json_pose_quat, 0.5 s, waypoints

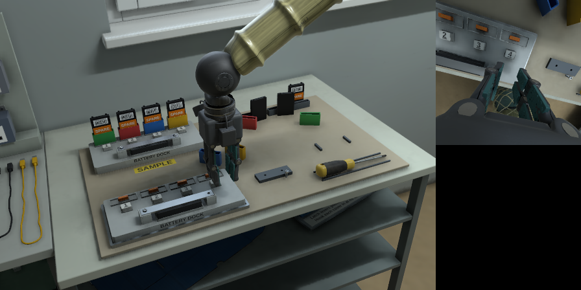R 685 10 98, 1 0 -100, -34 -94 -1, 30. Base. Camera 71 503 667, 66 -52 -54, -64 -76 -5
{"arm": {"position": [0.685, 0.010, 0.098], "rotation": [0.002, -0.985, 0.174, -0.004], "gripper": 0.030}, "base": [0.000, 0.000, 0.000]}

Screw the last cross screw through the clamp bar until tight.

{"arm": {"position": [0.652, -0.121, 0.088], "rotation": [-0.002, -0.986, -0.166, 0.001]}}
